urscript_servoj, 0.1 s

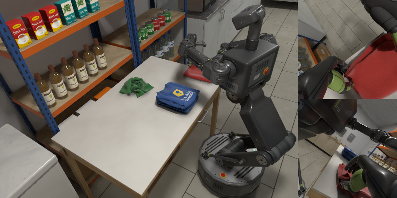R joints 55 57 -76 104 143 -61 -92, 328 -101 861, -19 54 -82, -27 78 57, 31, tips 16 24 124, 21 69 125, 4 69 125, -12 70 121, -27 72 109. L joints 94 -5 -109 53 105 -75 -15, 515 -32 864, -19 54 -82, -28 77 57, 30, tips 15 -24 124, 21 -69 125, 4 -69 125, -13 -69 122, -28 -72 109. Torso joints 373. Base. Camera -631 1085 1872, 66 -40 -64, -58 -81 -10
servoj([0.9568, 1.0015, -1.3294, 1.8194, 2.4941, -1.0610, -1.6136]) # right
rq_move(174) # right
set_thumb([0.016, 0.024, 0.124]) # right
set_index([0.021, 0.069, 0.125]) # right
set_middle([0.004, 0.069, 0.125]) # right
set_ring([-0.012, 0.070, 0.121]) # right
set_little([-0.027, 0.072, 0.109]) # right
servoj([1.6390, -0.0798, -1.9052, 0.9251, 1.8396, -1.3031, -0.2640]) # left
rq_move(175) # left
set_thumb([0.015, -0.024, 0.124]) # left
set_index([0.021, -0.069, 0.125]) # left
set_middle([0.004, -0.069, 0.125]) # left
set_ring([-0.013, -0.069, 0.122]) # left
set_little([-0.028, -0.072, 0.109]) # left
set_torso([0.373])
set_base([0.000, 0.000, 0.0000])

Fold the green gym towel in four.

servoj([0.9594, 1.0132, -1.3228, 1.8058, 2.5050, -1.0847, -1.6236]) # right
rq_move(173) # right
set_thumb([0.015, 0.024, 0.124]) # right
set_index([0.021, 0.070, 0.125]) # right
set_middle([0.004, 0.070, 0.125]) # right
servoj([1.6166, -0.1054, -1.8628, 0.8745, 1.8035, -1.3343, -0.2762]) # left
rq_move(176) # left
set_little([-0.028, -0.071, 0.110]) # left
set_base([0.000, 0.000, -0.0002])
